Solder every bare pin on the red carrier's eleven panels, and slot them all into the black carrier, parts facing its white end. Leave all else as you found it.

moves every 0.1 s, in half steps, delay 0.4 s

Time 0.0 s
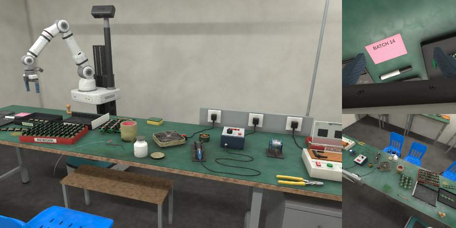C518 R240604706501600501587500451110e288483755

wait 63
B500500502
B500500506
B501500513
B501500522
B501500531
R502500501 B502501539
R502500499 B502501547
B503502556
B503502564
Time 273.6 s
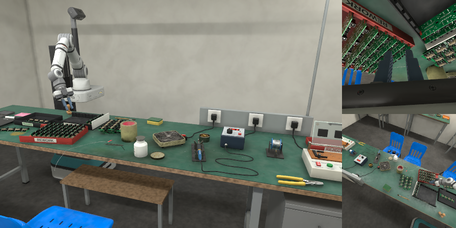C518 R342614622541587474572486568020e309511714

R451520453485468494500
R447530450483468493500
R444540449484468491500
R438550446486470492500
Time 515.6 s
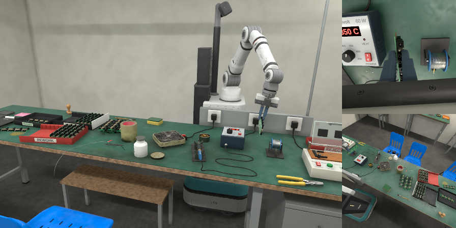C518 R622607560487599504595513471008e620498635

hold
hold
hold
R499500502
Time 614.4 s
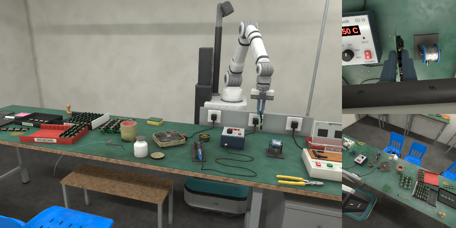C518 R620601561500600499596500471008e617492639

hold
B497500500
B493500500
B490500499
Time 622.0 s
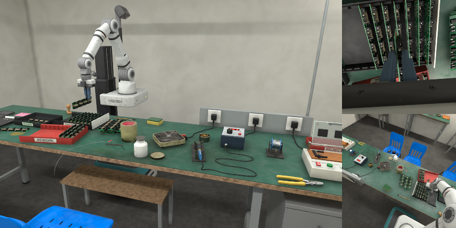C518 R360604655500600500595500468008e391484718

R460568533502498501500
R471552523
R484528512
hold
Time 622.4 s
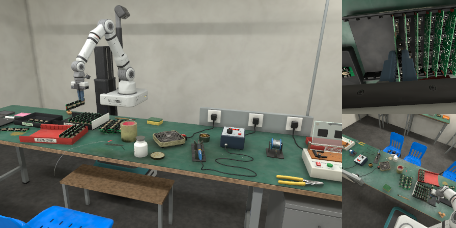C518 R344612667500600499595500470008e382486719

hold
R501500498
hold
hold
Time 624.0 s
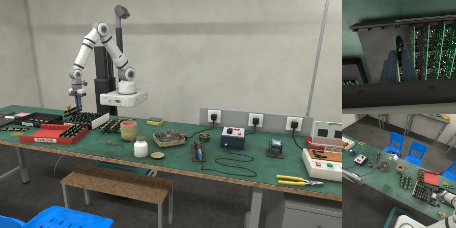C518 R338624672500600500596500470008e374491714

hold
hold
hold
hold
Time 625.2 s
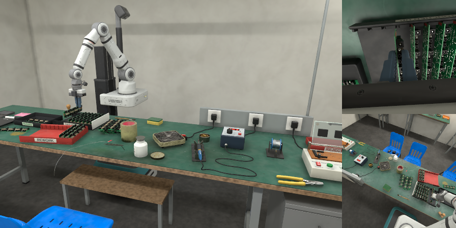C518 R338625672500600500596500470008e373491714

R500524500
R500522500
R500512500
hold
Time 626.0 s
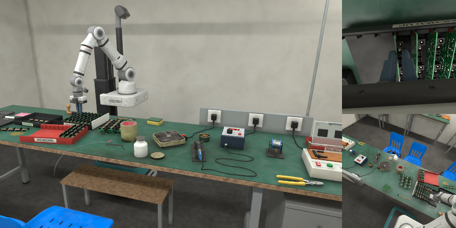C518 R338637672500600500596500470008e368497707

hold
R500502500500502500510
R500502500500502500509
R500500500500500500500
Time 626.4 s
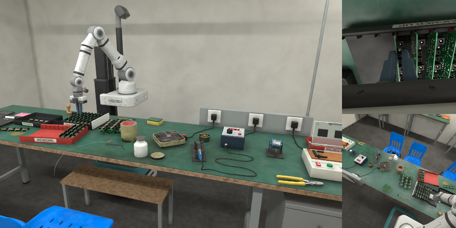C518 R338637672500600500596500470008e368497707

hold
hold
R500478500
R500450500
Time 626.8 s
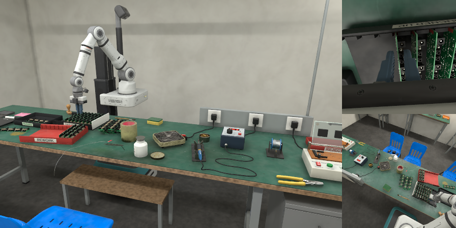C518 R338637672500600500595500470017e368497707

R502426492498496499500
R505416483495488496503
R505430468491480495500
R505460458488472492500
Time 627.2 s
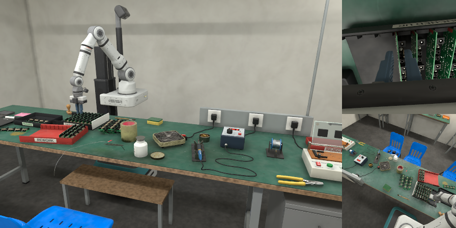C518 R338635672500600500595500470017e369496708

R507484452486468490500
R508492450486468492500
R508494450486468492500
R508496450486468492500
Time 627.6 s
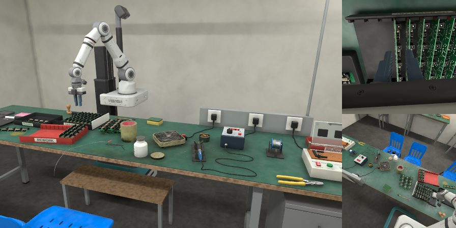C518 R339619668502600496597497478020e376489716

R508496450486468492500
R509496453484468491500
R509496453484466491500
R507496452486466492500
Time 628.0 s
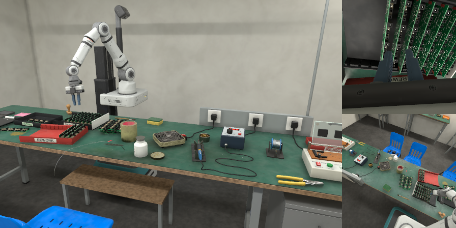C518 R341617658510599487599490502020e375491714

R507494452486468492500
R509494453484468489500
R509494453484468489500
R509496453486468492500
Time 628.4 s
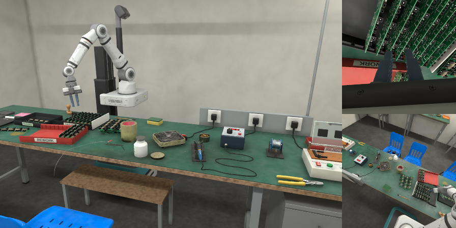C518 R342616647521596480595485527020e372494710

R511494453486468492500
R511494453486468492500
R508496455484468491500
R508496455484468491500
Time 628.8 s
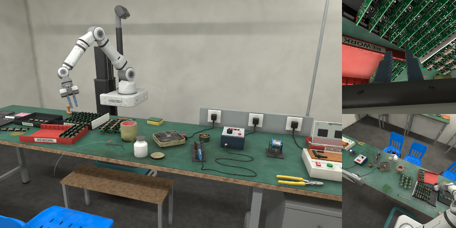C518 R344615637533592477584483551020e368499705

R508498450486468492500
R508502448486468492500
R509510444486468490500
R510516441484468489500
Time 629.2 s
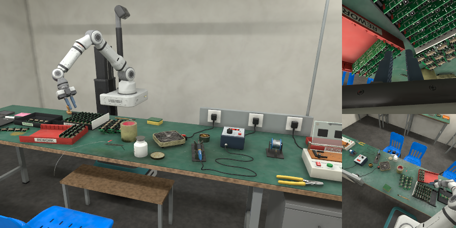C518 R346614627544587476568485572020e365505699

R512524435484468491500
R511532428486468492500
R511542422486468492500
R510554418486470492500
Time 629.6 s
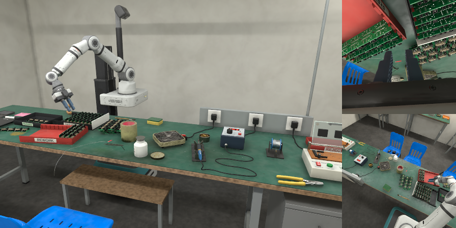C518 R348614616555581479548489587020e362515691

R510550426486474492500
R508540440489480493500
R506524464493488496500
R504510485
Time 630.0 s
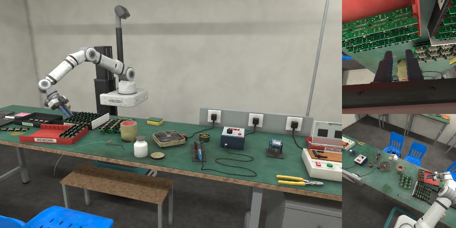C518 R351621601565575486525497597020e358535679

R501498496498500499500
hold
hold
hold
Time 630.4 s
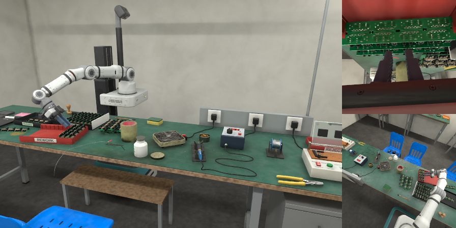C518 R352630588570571491509503600020e357563670

hold
hold
hold
hold
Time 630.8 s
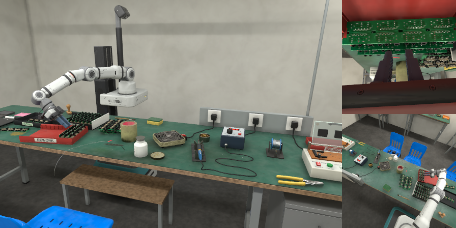C518 R353630588570571491509504600020e357564670

hold
hold
hold
hold
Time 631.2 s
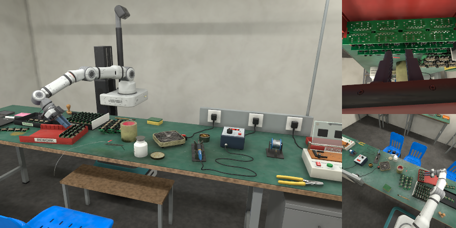C518 R352629588570571491509504600020e357564670

hold
hold
hold
hold
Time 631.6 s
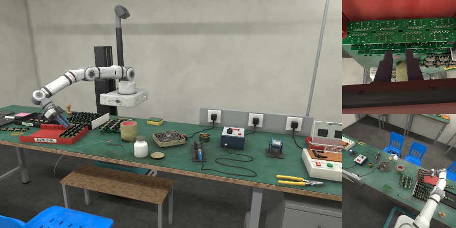C518 R352629588570571491509504600020e357563670

hold
hold
hold
hold
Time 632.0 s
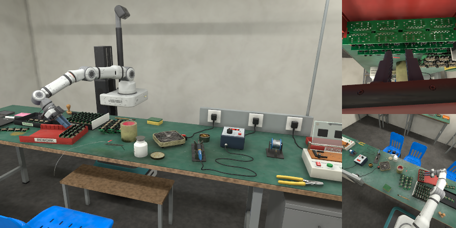C518 R352629588570571491509504600020e357563670

hold
hold
hold
hold
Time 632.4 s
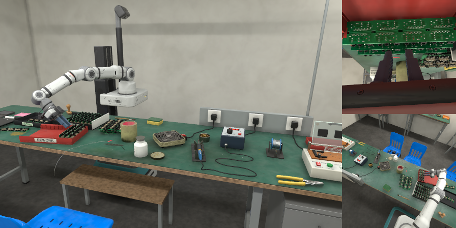C518 R352629588570571491509504600020e357563670

hold
hold
hold
hold
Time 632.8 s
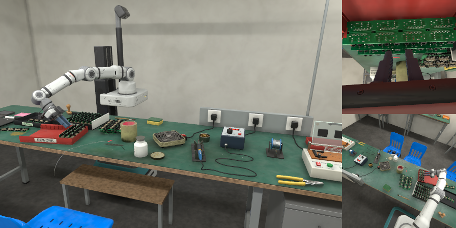C518 R352629588570571491509504600020e357564670

hold
hold
hold
R499500502505512504500
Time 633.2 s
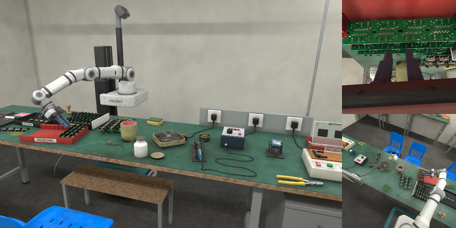C518 R352629588570571491509504600020e357563670

R500500506511524507500
R502496509514530510500
R501498511515532513500
R499498510515532513500
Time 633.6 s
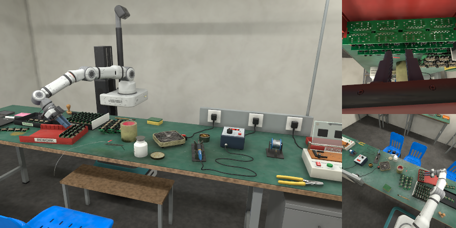C518 R352629588570571491509504600020e357563670

R499498510514532510500
R499500510514532510500
R499498510516532511500
R501496511515532513500
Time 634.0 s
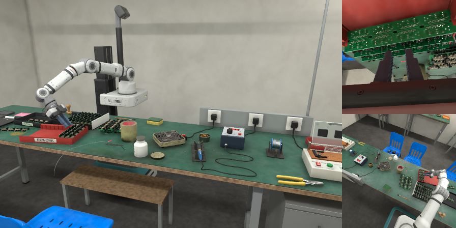C518 R353630589563576484529496596020e360548672

R501498511515530513500
R501498511514530510500
R499500510514532510500
R499498510516532511500
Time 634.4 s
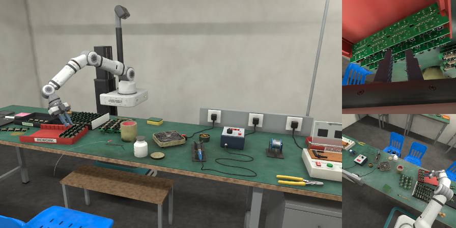C518 R353629592552583479551489585020e363537675

R499498510516532511500
R501498513516532511500
R500498515516532511500
R501498513513532512500
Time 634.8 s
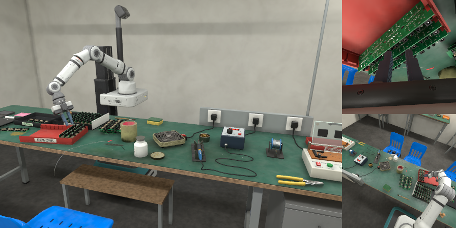C518 R353629594540589478571486569020e367529677

R499498512513532512500
R501498513516530511500
R501496513516530511500
R500498515516532511500
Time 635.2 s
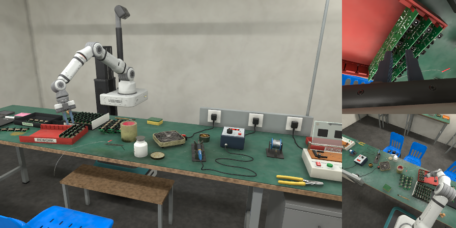C518 R352629597527594480586485549020e371523678

R500498515514532510500
R500498515514532510500
R500496515516532511500
R503496513514530510500
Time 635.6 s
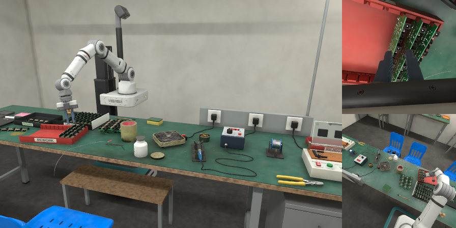C518 R352628599515598486596489526020e375520679

R503498511512526508500
R500498508507516504500
R499500504503506503500
hold
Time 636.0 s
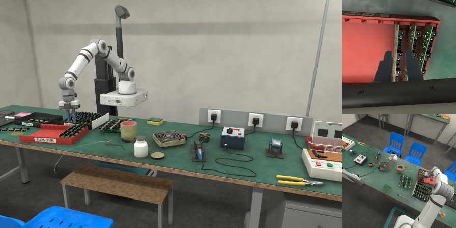C518 R352628603504600494600496502020e378519678

hold
hold
hold
hold
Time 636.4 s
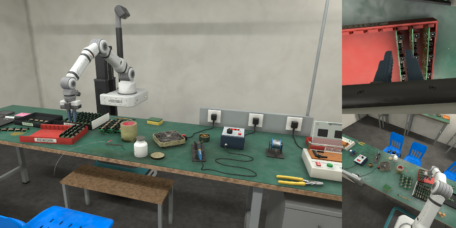C518 R352628604500600500599500489020e380519678

hold
hold
hold
hold
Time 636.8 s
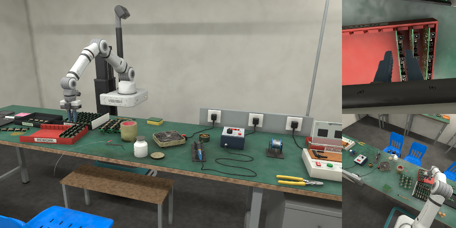C518 R352628604499600500599501489020e380519678

hold
hold
hold
hold
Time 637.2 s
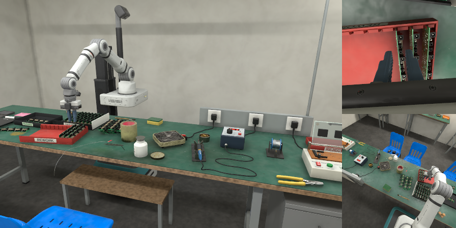C518 R352628604499600500599500489020e380519678

hold
hold
hold
hold
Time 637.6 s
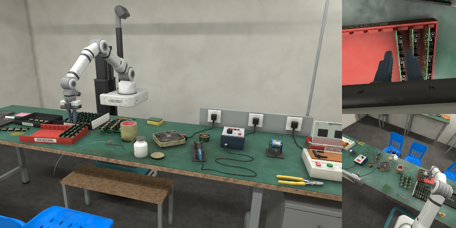C518 R352628604499600500599500489020e380519678

R501502498
R502518499501500498500
R503536497
R501544496
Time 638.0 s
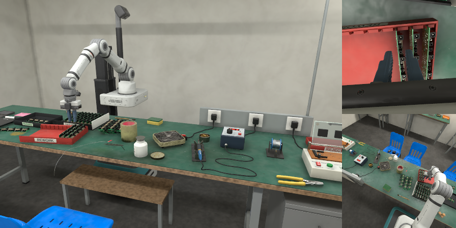C518 R352628604499600500599500489020e380519678

R501538498
R500522500
hold
hold
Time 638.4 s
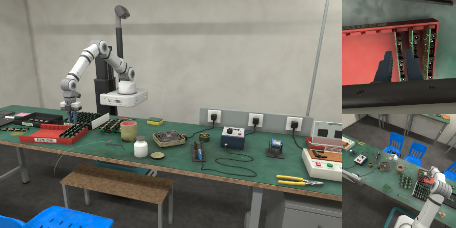C518 R353632604500600500599500489020e379521676

R500498500500500500480
hold
hold
hold
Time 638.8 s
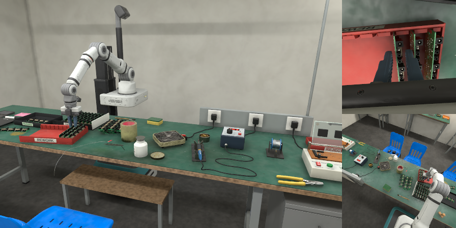C518 R353637604500600500599500489020e379524675

R504496501
R504472501
R504444501
R506426500
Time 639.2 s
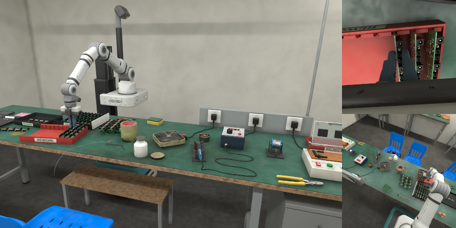C518 R352637604500600500599500489009e379524675

R510420503
R521414506500502500500
R538410513500506500500
R561418519500508500500
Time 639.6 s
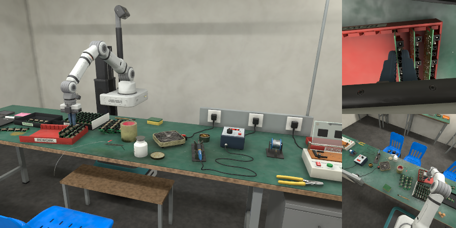C518 R353631604500600500599500489008e379521676

R580434524500510500500
R594460528500512500500
R604480531501514498500
R605490531501514498500
